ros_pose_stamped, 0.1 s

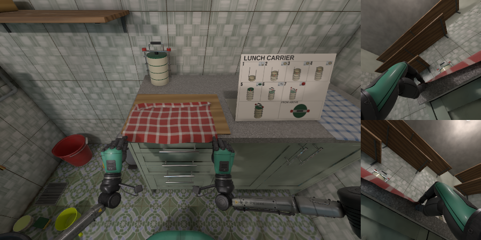R 460 -145 910, 99 -1 -14, 14 0 99, 0, tips 15 40 125, 16 53 126, 6 44 69, -9 40 61, -21 40 55. L 462 238 913, 99 -1 -14, -14 -2 -99, 0, tips 17 -42 123, 18 -54 124, 6 -45 63, -10 -43 56, -22 -42 51. Base. Head 0 40. Camera 114 0 1363, 72 0 -69, 0 -100 0
right_pose: {position: {x: 0.4601, y: -0.1453, z: 0.9098}, orientation: {x: 0.537, y: 0.532, z: 0.462, w: 0.464}}
right_gripper: {position: 0.0000}
right_thumb: {thumb_x: 0.0150, thumb_y: 0.0398, thumb_z: 0.1254}
right_index: {index_x: 0.0163, index_y: 0.0534, index_z: 0.1261}
right_middle: {middle_x: 0.0061, middle_y: 0.0438, middle_z: 0.0690}
right_ring: {ring_x: -0.0095, ring_y: 0.0399, ring_z: 0.0611}
right_little: {little_x: -0.0208, little_y: 0.0401, little_z: 0.0551}
left_pose: {position: {x: 0.4621, y: 0.2376, z: 0.9128}, orientation: {x: -0.537, y: 0.531, z: -0.473, w: 0.455}}
left_gripper: {position: 0.0000}
left_thumb: {thumb_x: 0.0173, thumb_y: -0.0421, thumb_z: 0.1226}
left_index: {index_x: 0.0184, index_y: -0.0539, index_z: 0.1239}
left_middle: {middle_x: 0.0064, middle_y: -0.0452, middle_z: 0.0627}
left_ring: {ring_x: -0.0101, ring_y: -0.0428, ring_z: 0.0556}
left_little: {little_x: -0.0218, little_y: -0.0421, little_z: 0.0508}
base: {forward: 0.0000, left: 0.0000, turn_left: 0.000}
head: {pan: 0.002, tilt: 0.697}

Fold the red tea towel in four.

right_pose: {position: {x: 0.4622, y: -0.1438, z: 0.9194}, orientation: {x: 0.547, y: 0.543, z: 0.450, w: 0.452}}
right_thumb: {thumb_x: 0.0177, thumb_y: 0.0634, thumb_z: 0.1157}
right_index: {index_x: 0.0210, index_y: 0.0290, index_z: 0.1155}
right_middle: {middle_x: 0.0061, middle_y: 0.0438, middle_z: 0.0660}
right_ring: {ring_x: -0.0095, ring_y: 0.0399, ring_z: 0.0589}
right_little: {little_x: -0.0208, little_y: 0.0401, little_z: 0.0531}
left_pose: {position: {x: 0.4650, y: 0.2382, z: 0.9226}, orientation: {x: -0.547, y: 0.541, z: -0.461, w: 0.443}}
left_thumb: {thumb_x: 0.0172, thumb_y: -0.0558, thumb_z: 0.1172}
left_index: {index_x: 0.0195, index_y: -0.0400, index_z: 0.1178}
left_middle: {middle_x: 0.0063, middle_y: -0.0445, middle_z: 0.0633}
left_ring: {ring_x: -0.0101, ring_y: -0.0426, ring_z: 0.0558}
left_little: {little_x: -0.0212, little_y: -0.0413, little_z: 0.0516}
base: {forward: -0.0001, left: 0.0000, turn_left: 0.000}
head: {pan: 0.000, tilt: 0.697}
